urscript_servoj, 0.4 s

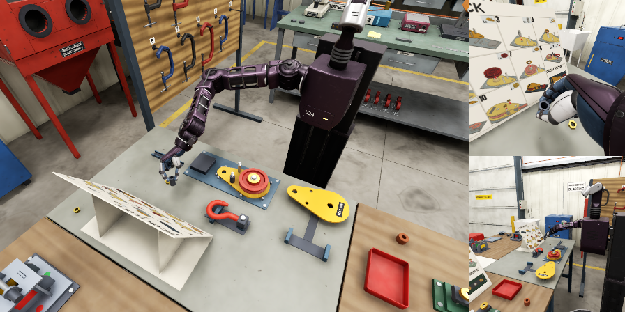R joints 69 66 -81 94 39 -44 111, 606 -332 110, 46 41 -79, 66 -75 0, 14, tips 12 24 105, 20 49 105, 6 51 106, -9 36 47, -18 35 43. Torso joints 681. Base. Camera 947 159 787, -59 -38 -71, -56 83 2
servoj([1.2080, 1.1520, -1.4173, 1.6363, 0.6798, -0.7758, 1.9325])
rq_move(212)
set_thumb([0.012, 0.024, 0.105])
set_index([0.020, 0.049, 0.105])
set_middle([0.006, 0.051, 0.106])
set_ring([-0.009, 0.036, 0.047])
set_little([-0.018, 0.035, 0.043])
set_torso([0.681])
set_base([0.000, 0.000, 0.0000])

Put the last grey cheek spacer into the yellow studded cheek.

rq_move(255)
set_thumb([0.012, 0.037, 0.102])
set_index([0.019, 0.046, 0.104])
set_middle([0.005, 0.043, 0.102])
set_base([-0.005, 0.022, -0.0045])
